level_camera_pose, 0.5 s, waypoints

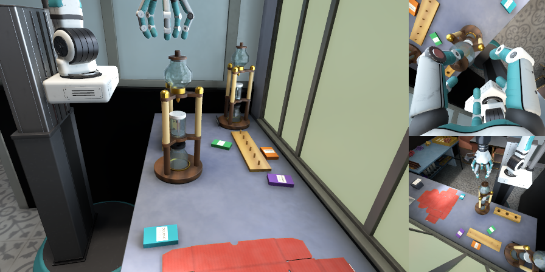R -110 31 737, 0 100 1, -99 0 10, 87, tips 0 -52 147, 49 -16 147, 30 42 146, -30 42 146, -49 -16 147. Base. Camera 531, 2 43 90, 100 -4 0
R473508434500600501401500510087t500500500i500500500m500500500r500500500l500500500 B500500500

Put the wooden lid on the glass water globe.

R457508409501600501408500539090t500499500i502499500m501501500r499501500l499499500
